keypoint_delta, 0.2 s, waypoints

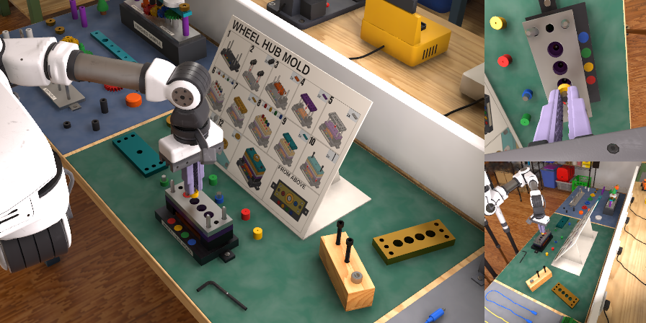R -93 871 981, -1 100 0, -80 -1 -60, 8. Base. Camera 1861, 0 64 77, 100 0 0

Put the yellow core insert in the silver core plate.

R499506499496500496509500506 B500500500
